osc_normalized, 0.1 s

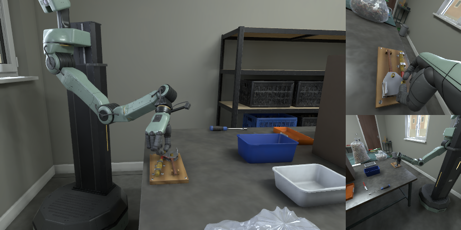R 315 667 30, 5 15 -99, 98 -19 2, 4, tips 22 39 128, 24 73 130, 8 52 89, -13 49 79. Base. Camera 1058 904 361, -94 -26 -22, -26 96 1

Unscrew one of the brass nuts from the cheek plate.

[0.001, 0.003, 0.001, 0.000, 0.000, 0.000, 0.92, 0.000, 0.000, 0.000, 0.000, 0.000, 0.000, 0.000, 0.000, 0.000, 0.000, 0.000, 0.000, 0.000, 0.000, 0.000]
